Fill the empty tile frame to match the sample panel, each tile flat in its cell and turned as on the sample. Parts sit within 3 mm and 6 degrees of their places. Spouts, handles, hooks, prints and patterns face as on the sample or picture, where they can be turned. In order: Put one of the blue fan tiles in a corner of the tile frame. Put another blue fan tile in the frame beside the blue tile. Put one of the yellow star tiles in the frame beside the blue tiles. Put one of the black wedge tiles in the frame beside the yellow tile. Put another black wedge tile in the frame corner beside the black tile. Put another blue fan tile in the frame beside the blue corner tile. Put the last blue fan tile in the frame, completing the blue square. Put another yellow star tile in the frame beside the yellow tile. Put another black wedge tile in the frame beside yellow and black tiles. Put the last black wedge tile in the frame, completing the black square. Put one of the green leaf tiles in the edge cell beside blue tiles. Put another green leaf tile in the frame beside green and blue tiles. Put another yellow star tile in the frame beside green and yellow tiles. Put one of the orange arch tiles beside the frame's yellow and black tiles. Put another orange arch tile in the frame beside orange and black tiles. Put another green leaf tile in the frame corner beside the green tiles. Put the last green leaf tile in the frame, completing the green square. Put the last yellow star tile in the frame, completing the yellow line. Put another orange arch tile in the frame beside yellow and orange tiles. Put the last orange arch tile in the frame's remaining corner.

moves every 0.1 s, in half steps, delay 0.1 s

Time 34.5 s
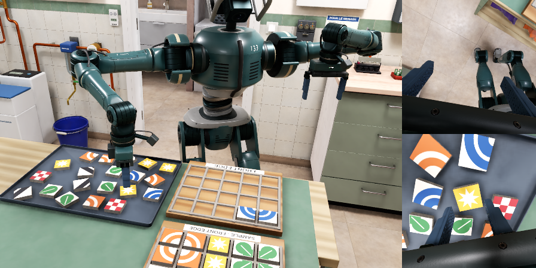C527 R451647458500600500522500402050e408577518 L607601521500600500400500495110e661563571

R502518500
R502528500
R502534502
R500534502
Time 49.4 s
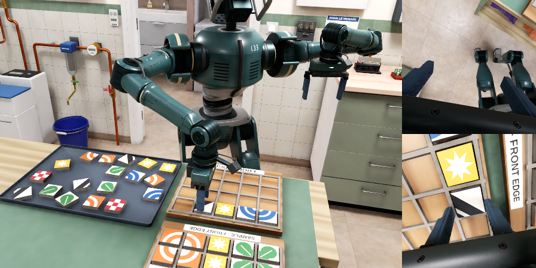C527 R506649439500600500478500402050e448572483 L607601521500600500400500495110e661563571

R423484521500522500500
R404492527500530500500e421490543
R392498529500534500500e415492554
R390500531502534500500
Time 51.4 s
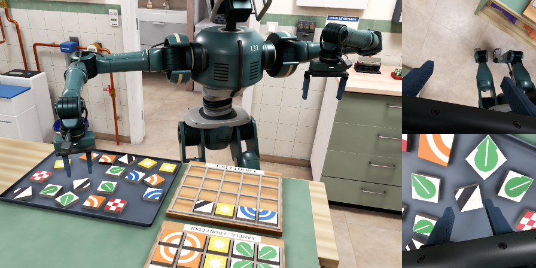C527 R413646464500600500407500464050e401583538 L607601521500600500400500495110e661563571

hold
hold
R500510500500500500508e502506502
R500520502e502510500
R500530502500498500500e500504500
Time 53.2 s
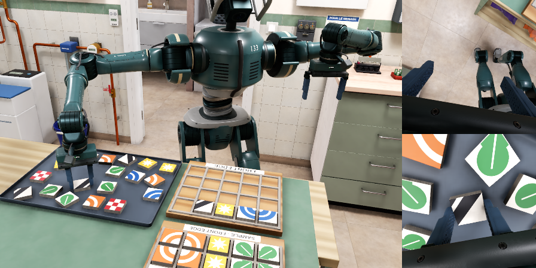C527 R414657464500600500407500463047e401583536 L607601521500600500400500495110e661563571

hold
R500498500
R500494500
R502482500
R502470500
R512462497500496500500
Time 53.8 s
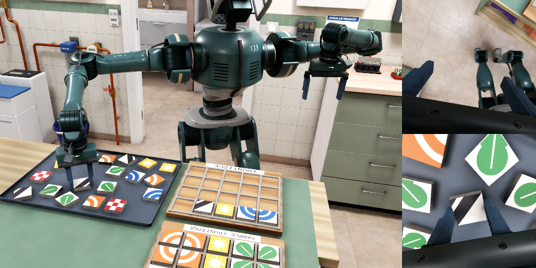C527 R414655464500600500407500463047e401583537 L607601521500600500400500495110e661563571

R528460492500490500500
R555468482500480500500
R586478472500470500500
R608488467500462500500
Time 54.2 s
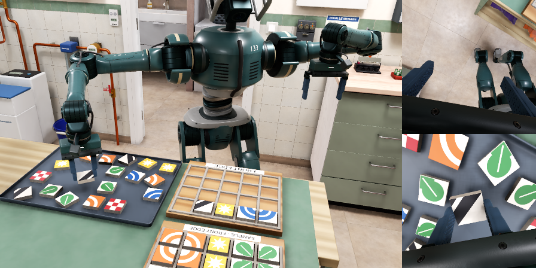C527 R422648462500600500412500453047e402581532 L607601521500600500400500495110e661563571

R622494464500458500500
R624500462500456500500
R626500461500454498500e550468410
R626500461500456498500e556466414
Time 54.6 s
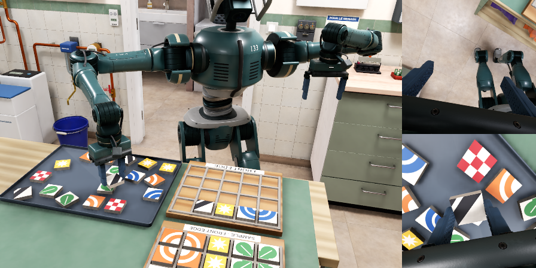C527 R448647455499600500431500428047e410575514 L607601521500600500400500495110e661563571

R624498462498456500500
R624500464500456500500
R626500461500456498500
R614502466500460498500
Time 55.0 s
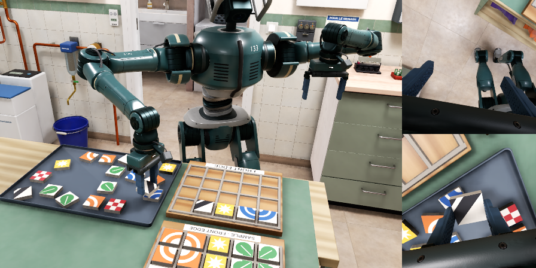C527 R474647447499600501458500409047e426571496 L607601521500600500400500495110e661563571

R598502471498466500500
R571502479498474500500
R539500489500486498500
R516500495500494498500
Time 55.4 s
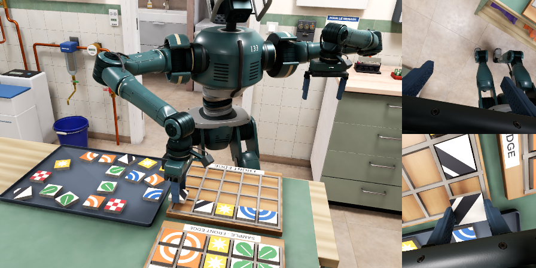C527 R493648442499600500479500402047e438571488 L607601521500600500400500495110e661563571

R504500498
hold
hold
hold
R498510500
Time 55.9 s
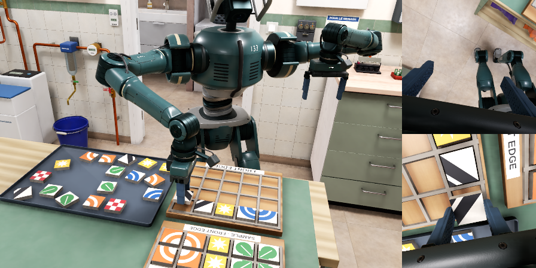C527 R494648441500600500480500402047e438571488 L607601521500600500400500495110e661563571

R500520500
R500526500e506506496
R500524500e504502498
R500518500
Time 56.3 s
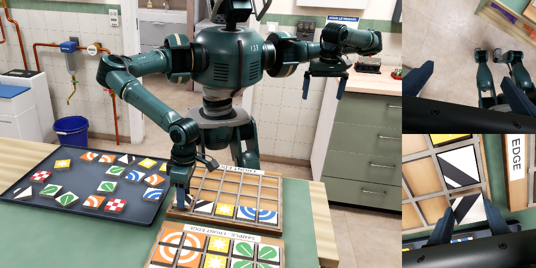C527 R494652441500600500480500402047e439572487 L607601521500600500400500495110e661563571

R500512500
R500506500
hold
hold
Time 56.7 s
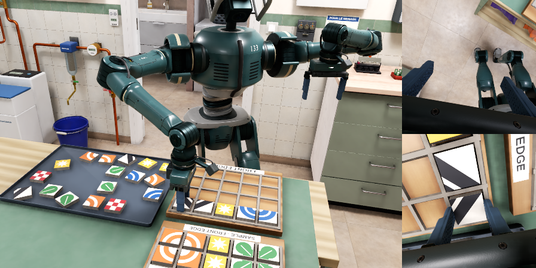C527 R494654441500600500480500402047e439573487 L607601521500600500400500495110e661563571

hold
R500500500500500500510
R500500500500500500503
R500498500
R500494500
R500488500
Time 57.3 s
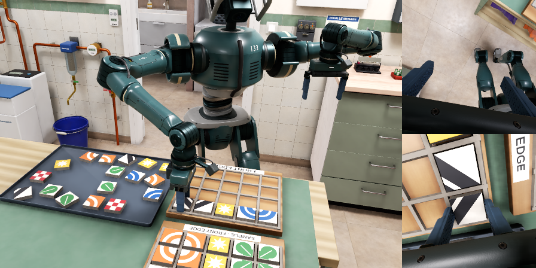C527 R494654441500600500480500402050e439573487 L607601521500600500400500495110e661563571

R498480502
R491474509
R479472519500504500500
R458478537500506500500
